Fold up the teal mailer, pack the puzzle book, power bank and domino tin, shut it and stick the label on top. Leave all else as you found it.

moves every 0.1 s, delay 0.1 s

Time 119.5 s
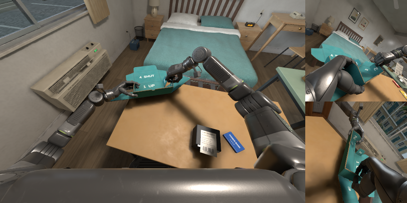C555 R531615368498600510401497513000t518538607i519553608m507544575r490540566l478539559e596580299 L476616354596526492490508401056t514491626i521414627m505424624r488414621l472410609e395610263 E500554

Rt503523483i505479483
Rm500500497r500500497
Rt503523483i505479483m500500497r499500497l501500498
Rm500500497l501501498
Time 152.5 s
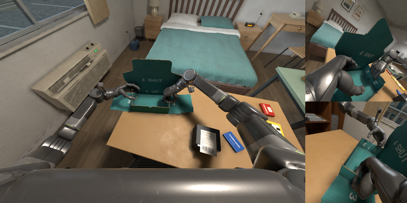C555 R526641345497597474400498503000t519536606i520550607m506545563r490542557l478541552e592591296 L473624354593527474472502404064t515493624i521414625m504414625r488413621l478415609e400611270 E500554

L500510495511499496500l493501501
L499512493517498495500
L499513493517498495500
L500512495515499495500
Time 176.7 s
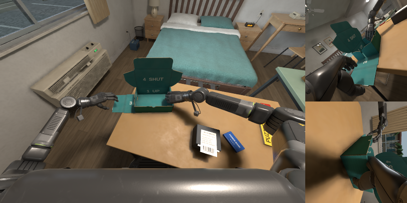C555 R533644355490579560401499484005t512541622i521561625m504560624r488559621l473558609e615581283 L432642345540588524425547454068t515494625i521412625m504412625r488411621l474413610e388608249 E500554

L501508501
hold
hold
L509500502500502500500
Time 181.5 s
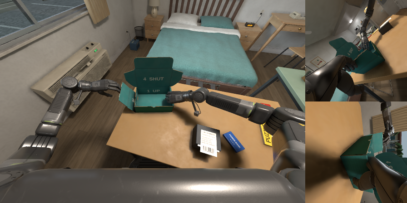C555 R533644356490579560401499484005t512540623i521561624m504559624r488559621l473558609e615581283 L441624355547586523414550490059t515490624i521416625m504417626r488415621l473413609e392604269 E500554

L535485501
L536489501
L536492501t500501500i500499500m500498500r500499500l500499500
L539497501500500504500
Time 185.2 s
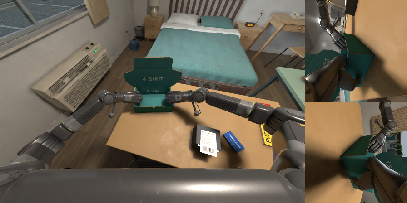C555 R532644355489579560401499484005t512540623i521561625m504559624r488559621l473558609e614581283 L471643355512579561401507511020t516463622i521426625m504431626r488433621l473431609e394605271 E500554

L507500500500494508500t501492497i500508499m500507498r500501500
L509500500500494513500t500497498i500502499m500501499r500499500
L510499501500496516500t500497499i500499500m499499500r500499500
L509499501500498512500t500496499i500497500m500497501r500499500l500499500
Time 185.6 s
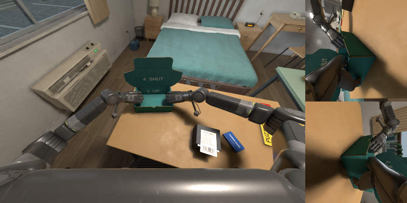C555 R533644356489579560401499484005t512540623i521561625m504559624r488559621l473558609e615581283 L473643355500579562400496505020t516467623i521429625m504434625r488435621l473432609e397607273 E500554

L507498501500499505500t499503501m500499500
L503499500500500499500t499496499i500503500m501502499r500501500l500501500
L499500500500500495500t500485496i500509499m501505498l500501500
L495501500499500490500t502470488i500516497m500508497
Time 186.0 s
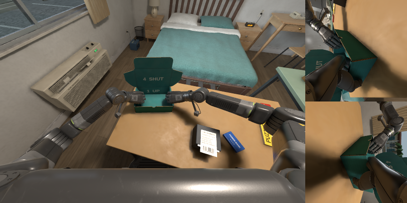C555 R533644355490579560401499484005t512540623i521561625m504559624r488559621l473558609e614581283 L474643355491578562401486503028t517472624i521426625m504432625r488434621l473432609e400607275 E500554

Rt503513495i500494498m500494497r500500501 L494501500499500487500t504458479i499522494m500511496
L495500500500501488500i499521493m500511496
L496499500500502490500i499522493m501513496r500501500l500501500
Ri500495499r500498499 L498498500500503493500t506466482i499522493m501514495r500502500l500502500
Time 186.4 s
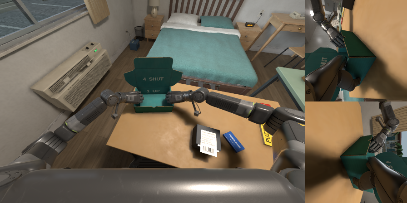C555 R533644355490579560401499484005t512540623i521561624m504559624r488559622l473558609e615581283 L472643355503579561400501504015t515463622i521431625m504434624r488435621l473433609e396606271 E500554

L500498500499504496500m501514495r500503500l500503500
L502498500500504499500t506471484m500512496r500504500l500504500
L501498500500504501500t506470483i500515494m500513495
Li500516494r500503500l500503500
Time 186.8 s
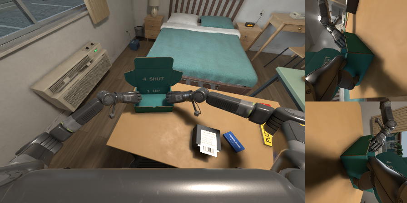C555 R533644355489579560401499484005t512540623i521561625m504559624r488558621l473558609e615581283 L471643355511579561401508508003t515457620i520439623m505439624r488438621l473436609e393605270 E500554

Lt507469482m500514494r500506498
hold
hold
hold
L501502500500502498500t506474486i500513495m502511495
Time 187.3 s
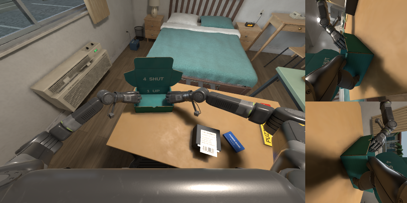C555 R533644355489579560401499484005t512540623i521561625m504559624r488558621l473558609e615581283 L471643355511579560401506510003t515457621i520439624m503440624r487440621l473438609e393604271 E500554

L501506501500503498500t505480491i500510497m502509497r501503499
L501509501501503503500t504483493i500508498m501508497
L501513500501501508500t504486494i500506498m500507497r500502499
L501516500500500507500t503487495i500505498
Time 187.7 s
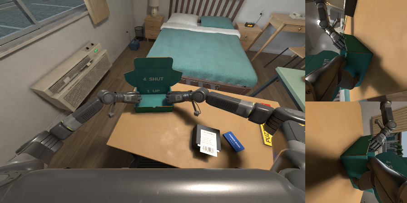C555 R533644356490579560401499484005t512540623i521561625m504559624r488559621l473558609e615581283 L471644355512578561401505514004t515458621i520439624m504440624r488441621l473438609e394604272 E500554

L500519500t502488495m500504498
L499521500t502489496i500505498m500503499
L499522500i500504499
Ri500494498r500499500 L499521500500501502500t503490497
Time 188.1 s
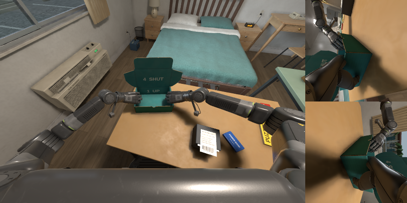C555 R533645356490579560401499484005t512540623i521561625m504559624r488559621l473558609e614581284 L471644356510579561401502513004t514459621i520439624m504440624r487441621l473438609e394604273 E500554

Lr501501500
R500501502500500500500 L500501502500500500500i500503499
hold
Li500504499r500501500l500501500
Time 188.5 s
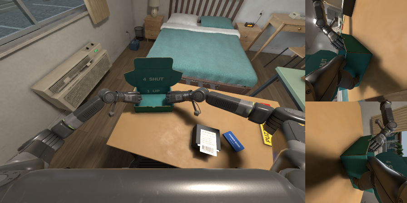C555 R533644356490580559401499484005t513540623i521561625m504559624r488559622l473558609e614581283 L471644355510580559401503513005t514459622i520438624m503440624r488441621l473438609e394604274 E500554

L500502500
Lt502489496
Rt503516494i499492498 Lt502484494i500508498m501505499r500503499
R500502501501500499500t503518493i499491497m501493497 L500503499502499502500t504472485i500515494m501509496r500504498
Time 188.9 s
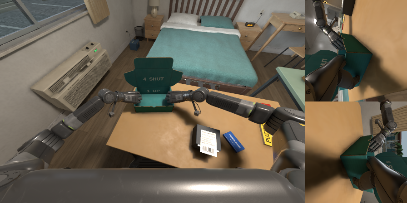C555 R533644356490579560401499484005t513540623i521561625m504559624r488559622l473558609e614581283 L471644355510580560401503513005t514459622i521438624m504440624r488441621l473439609e394604273 E500554

R500502501502501499500t502513495i500494498m500495498 L500503499503499503500t503477489i500512496m501507497r500503499
R499501501501503499500t500503499i500498499m500498499 L500502499502497502500t501494498i500503499m500502499r500501500
R499498501500504500500t500499500i501500500m499500500r500501500 L500499499500496501500t500501500i499500500m499500500r500499500
R499492501498506499500t500498500i500501500m500501500r500501500l500501500 L501493499498494501500t500502500i499499500m499499500r500499500l500499500
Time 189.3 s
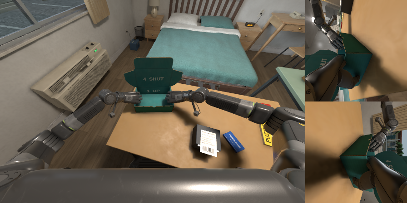C555 R533644356492579560401500486006t513540623i521561625m504560624r487559622l473558609e614581283 L471644355507579561401500510005t515459622i521438624m504439625r487440622l473439609e394604272 E500554

R499483501494507499500t500501500i500501500m500500499 L501484500495493501500t500499500i500501500m500501500r500501500l500501500
R498471502489504499500t500500499m500500499l500501500 L501471502490496501500t500499500i500500499m500500499r501500500l500499500
R498463501486503499500t500496500i500504500m500504500r500504500l500505500 L501463502485497501500t500503500i500496500m500497500r500496500l500496500
R497464498485507500500t501489500i500506500m500508500r500508500l499511500 L501464498485493499500t500504499i500494500m500495499r500494499l500494500
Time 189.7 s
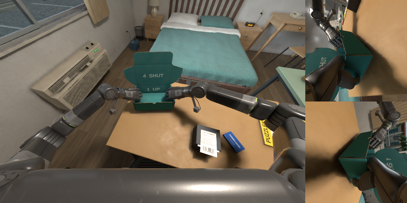C555 R533636356497586551400500493009t512538623i521562625m503561624r487560622l473560610e614578285 L471636355502585552400500504008t514461623i521437624m504438625r488439622l473439609e395603275 E500554

R497469494485512501500t502488501i500504500m501507501l500510500 L502470494485487499500t500505499i500496500r500496500l500496500
R497472492486515501500t502492501m501503501e499484508 L502473491486485499500t500506500i500499500m500497500r500496500l500495500
R498475492487514500500 L502474492487486499500t500506502i500501501l500496500
R499485495492509500500 L501484495492491499500t501506502m500499501
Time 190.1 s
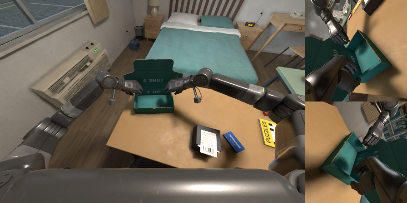C555 R532624353503595532401500511026t514526624i521567625m504568625r487568622l472570610e614571288 L472624352495594533401500486019t514467622i521433624m504434624r488434621l473433609e397598283 E500554

Lt501505502
hold
R500499499500500500500 Lt500502500
Li500499500
Lt500501500
R500499498 L499499498
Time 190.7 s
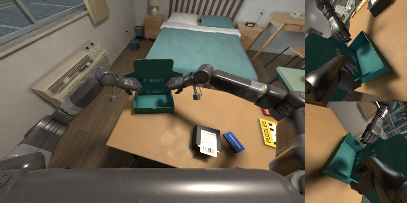C555 R532621352505596527401500516026t514526624i521567625m504567625r487568622l473570610e614568289 L472622351494596528402500481025t515473624i521433625m504433625r488433621l473430609e398597285 E500554

L499499497
hold
hold
hold
R514499494495508502500t501494500i500507500m500507500r500506500l500506500
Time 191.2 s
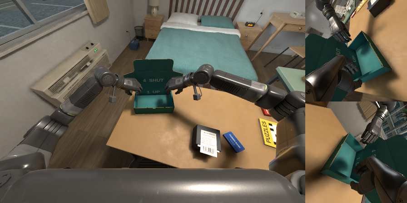C555 R532621352505596527401500516026t514526624i521567625m504567625r487568622l473570610e614568289 L472622351494596528402500481026t515473624i521433625m504433625r488433621l473430609e397597284 E500554

R527498489490515504500t501488500i500512500m500512500r500512500l500512500
R534497486488518504500t500483500i500517500m500517500r500516500l500515500 L500499499
R532497486488518504500t500482500i500518500m500517500r500518499l501513499
R532498487488519504500t500481500i500518500m500518500r500518500l500516496
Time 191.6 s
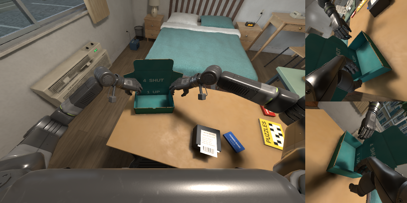C555 R541621348504599516405499532047t515516624i521578625m504579625r487579622l472581610e619567283 L472622351494596528402500481026t515473624i521433625m504433625r488433621l473430609e397597284 E500554

R533498486489517504500t500481500i500518500m500518500r500516499l499516494
R545500482493511503500t500482498i500517498m500518499r500514499l499515494
R555501479497507501500t500483495i500516495m500518496r500518496l500513492
R552501480500514500500t500484493i500516492m500517493r500516495l500514491
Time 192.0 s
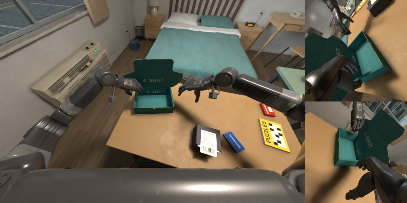C555 R556621341500600500415500553094t515492624i521602625m504601625r487600621l472600604e627564271 L471622351494596528402500481026t515473624i521433625m504433625r488433621l473430609e397597284 E500554

R542501483500525500500t502485492i500514492m500514492r500516492l500510493
R536501485500531500500t500490494i500509494l499509493
R535500486500532500500t499496496r500506496
R535500486500532500500t499499498l500503497
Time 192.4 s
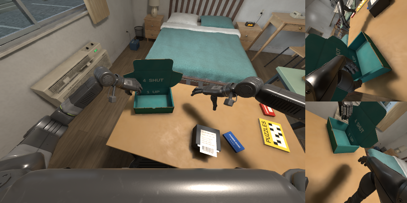C555 R575622334500600500436500577096t516474616i521619616m504620617r487619614l472614595e634558254 L471622351494596528402500481026t515473624i521433625m504433625r488433621l473430609e397597285 E500554

R535501486500532500500
R536501486500532500500
R536501487500532500500
R536500487500532500500
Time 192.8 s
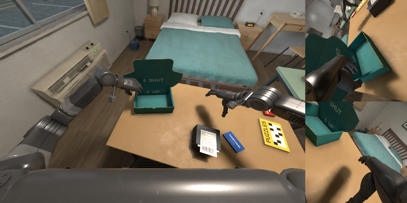C555 R591623328500600501477499597096t515475615i521620615m504621616r487621613l472616594e636551241 L471622351494596528402500481026t515473624i521433625m504433625r488433621l473430609e397597285 E500554

R536500487499532500500t501499500
R536501487499532500500
R535501487500532500500
R536501486500533499500
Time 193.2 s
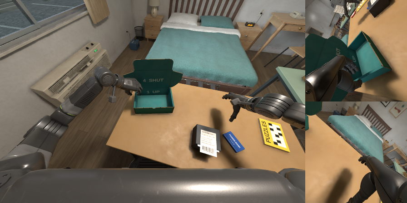C555 R607623323500600500524500597096t515473614i521620615m504621616r487621613l472616594e637547234 L471622351494596528402500481026t515473624i521433625m504433625r488433621l473430609e397597285 E500554

R536501486500532499500
R536501487500532500500
R536500487500532500500e501504497
R536500487500532500500e500504498
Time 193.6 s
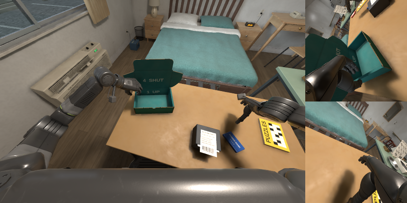C555 R622624317500600501566500575096t515473614i521620615m504621616r487621613l472616594e636545231 L471622351494596528402500481026t515473624i521433625m504433625r488433621l473430609e397597285 E500554

R536500487500532500500
R536501486499531500500
R536500487499531499500
R536501487500532499500
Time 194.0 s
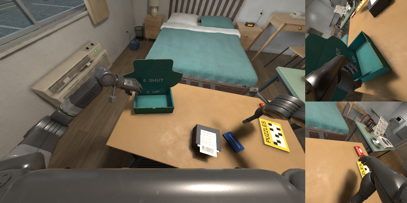C555 R638625311500600501593500537096t515473614i521620615m504621616r487621613l472616594e636546231 L471622351494596528402500481026t515473624i521433625m504433625r488433621l473430609e397597285 E500554

R536501487500532500500
R537500486500532500500
R537500486500530500500
R541501484499525500500
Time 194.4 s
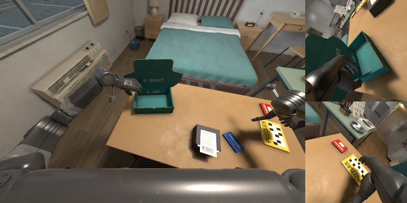C555 R654625305500600501600500491096t515473614i521620615m504621616r487621613l472616594e636548234 L471622351494596528402500481026t515473624i521433625m504433625r488433621l473430609e397597285 E500554

R544505483499519499500
R541523484500511499500
R531538488
R517528493
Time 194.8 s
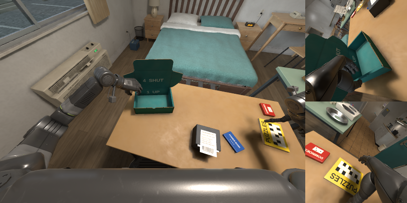C555 R672630298500600500593500463096t515473614i521620615m504621616r487621613l472616594e636549236 L471622351494596528402500481026t515473624i521433625m504433625r488433621l473430609e397597285 E500554

R505510498
hold
hold
hold
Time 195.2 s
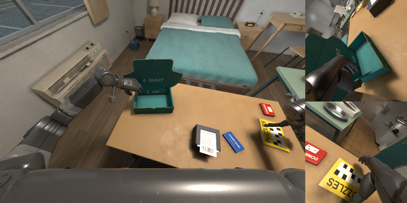C555 R676638296500600500593500463096t515473614i521620615m504621616r487621613l472616594e636551238 L471622351494596528402500481026t515473624i521433625m504433625r488433621l473430609e397597285 E500554

hold
hold
R498499501
hold
hold
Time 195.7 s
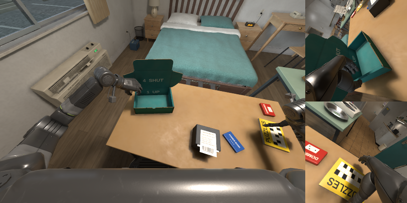C555 R676638297500600500593500463096t515473614i521620615m504621616r487621613l472616594e636551238 L471622351494596528402500481026t515473624i521433625m504433625r488433621l473430609e397597285 E500554

hold
R500510499
R501521499
R501525499
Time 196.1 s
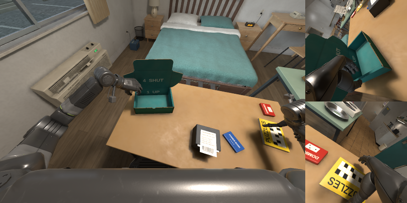C555 R676641297500600500593500463096t515473614i521620615m504621616r487621613l472616594e636551239 L471622351494596528402500481026t515473624i521433625m504433625r488433621l473430609e397597285 E500554

R500520500
R499514500
R499509500
hold
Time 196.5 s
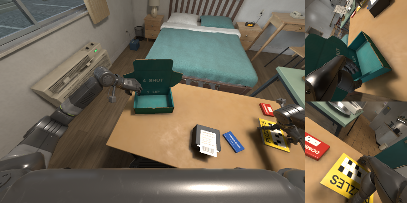C555 R676649297500600500593500463096t515473614i521620615m504621616r487621613l472616594e636555243 L471622351494596528402500481026t515473624i521433625m504433625r488433621l473430609e397597285 E500554

R499500499
hold
Rt500504503i500495504m500494504r500494504l500495504
Rt500511507i500490507m500489507r500489507l500490508
Rt500512507i500488508m500488508r500488508l499490507
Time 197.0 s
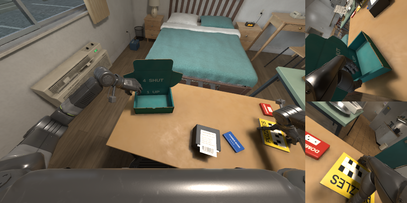C555 R677650296500600500593500463096t515474615i521619616m504620617r487620613l472614595e636556243 L471622351494596528402500481026t515473624i521433625m504433625r488433621l473430609e397597285 E500554

Ri500493504m500494503r500495503
Rt500498499i500495503m500492504r500495503
Rt500505502i500492503m500496501r500498501l500498501
Rt500513505
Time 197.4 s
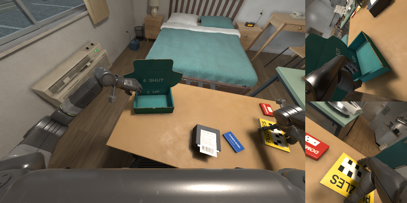C555 R677649296501600500593499463096t515481620i521612622m504613623r487610620l472604602e636555243 L471622351494596528402500481026t515473624i521433625m504433625r488433621l473430609e397597285 E500554

Rt500515505r500498501
Rt501515505i500496502
Rr500497501
Ri499492502m500497500r500495501
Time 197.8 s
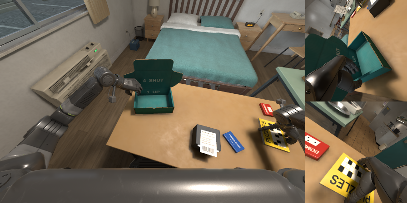C555 R677649296501600500593499463096t515482621i521611622m504613623r487610621l472603603e636555243 L471622351494596528402500481026t515473624i521433625m504433625r488433621l473430609e397597285 E500554

hold
Rt501514504r500496501
R498498500t501515505m500498501r500498501 L493497496499496499500
R498490500t501517505m500498501 L480493489498488497500
R497474501t500518505i500492503m500497501 L472491484496480496500
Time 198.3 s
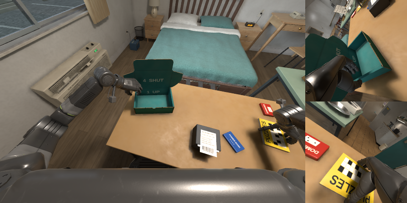C555 R677649296501600500593499463096t515482621i521610622m504610623r487608621l472603603e636555243 L471621350494596527402500479026t515473624i521433625m504433625r488432621l473430609e396597284 E500554

R497452500m500498500r501497501 L471491484495474495500
R486445503500498500500t499518504m500497500r501495501 L474492486495472495500
R469454508500493500500t499519505 L476492487494471495500
R453470514500486500500t499520505i500493502m500496501 L477492488494471494500
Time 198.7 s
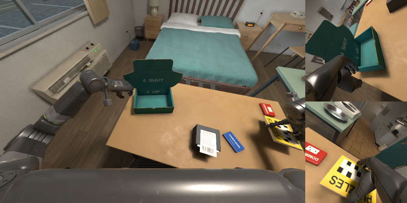C555 R674633297501600500593500464096t515483621i521608623m504610623r487609621l472603603e636549236 L459618344493598519415504447026t515473624i521432625m504433625r488432621l473430609e387597275 E500554

R445483517500481500500t499521505i500492502 L477492489494471494500
R440491518499477501500t499522505m500495501 L476493488494471495500
R439495517499476501500t499524506 L475493488494471495500
R438494517500476500500 L473491486495474495500
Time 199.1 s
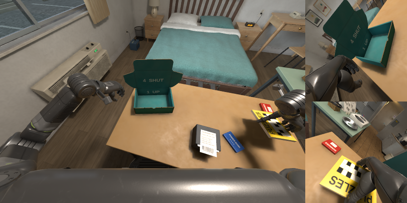C555 R653624303501600500599499488096t515483621i521608623m504609623r487609621l472603603e636547233 L450615339495600508445504417026t515473624i521433625m504433625r488432621l473430609e383596268 E500554

R439494517500476500500t499526506i500491503m500494501r500494502 L468490482496480496500
R439494517500476501500t499521504i500495501r501493502l500499501 L472491484498487498500
R439494517500476501500t500487496i500509497m500501501r501500500l500502499 L485495492499494499500
R440495517500476500500t500481496r500502499l500502499
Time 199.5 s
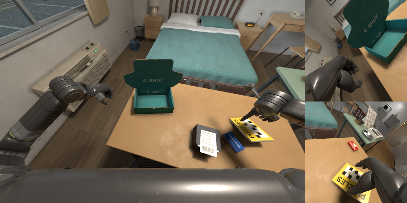C555 R628622311501600500597499524078t515507627i521595627m504604624r487604622l472603603e637549238 L438611332499600502472501404026t515473624i521433625m504433625r488432621l473430609e377592259 E500554

R451496515500481500500
R475498508500491501500l500500501
hold
Rl500500501
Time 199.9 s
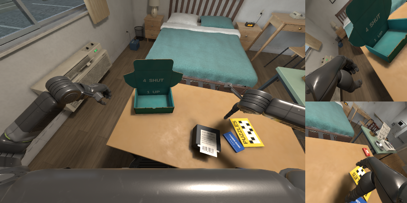C555 R609621316501600500588499548096t515488623i521601626m504606625r488606621l472605602e636554245 L438611331500600501474501404026t515473624i521432625m504433625r488432621l473430609e376591258 E500554

Rt500499500i501505498m500501500r500502500l500502499
R513508493500506500500t500492496i501513494m500507496r500507497l501505497
R532519483500514500500t500488494i500517491m500512493r500512493l501508494
R545527476500522500500t500489493i500516491m500512492r500511493l500511491
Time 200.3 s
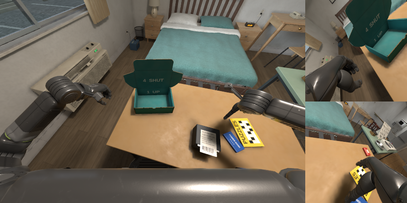C555 R610622315500600501589500545096t515486622i521603625m504608624r487609621l472606601e636554244 L438611331499600501474501404026t515473624i521432625m504433625r488432621l473430609e376592259 E500554

R548528474500526500500t500493495i500512493m500508495r500508495l499509493
R548529474499525500500t500496497i500508494m500503498
R547528475499520500500t498499499i500501498
R533519482500512500500t501500499
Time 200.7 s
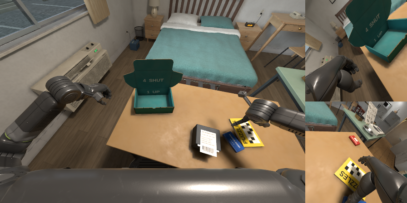C555 R630634305500600500599500513096t515475616i521620616m504620617r487620614l472615594e637550238 L438611331499600501474501404026t515473624i521432625m504433625r488432621l473430609e376592259 E500554

R513507492
R502500499500501499500
hold
hold
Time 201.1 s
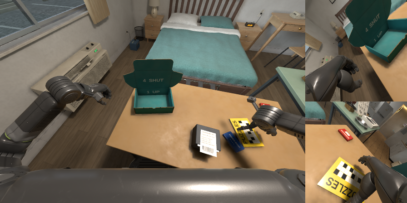C555 R638639300500600500600500502096t515475615i521619616m504620617r487620614l472616593e637549237 L438611331499600501474501404026t515473624i521432625m504433625r488432621l473430609e376592259 E500554

R499507502500500499500
R499517502500500498500
R499522502500501498500
R499519501
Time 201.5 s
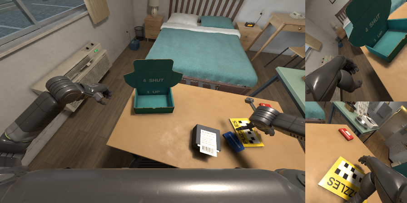C555 R638642300501600500600499502096t516475615i521619616m504620617r487620614l472616593e637551239 L438611331499600501474501404026t515473624i521432625m504433625r488432621l473430609e376592259 E500554

R499514501500500499500
R499509500
R499505500
hold
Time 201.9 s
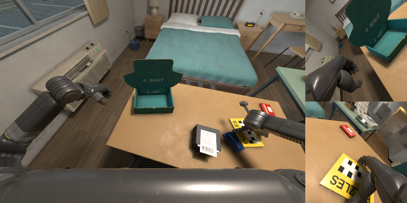C555 R638649300502600500600498502096t516475615i521619616m504620617r487620614l472616593e636555242 L438611331499600501474501404026t515473624i521432625m504433625r488432621l473430609e376592259 E500554

hold
Rt499501501m500499501r500497501l500498502
Rt499506504i500494504m500494504r500492505l500493506
Rt500512507i500489507m500488507r500487508l500488509
Ri500489507m500488507
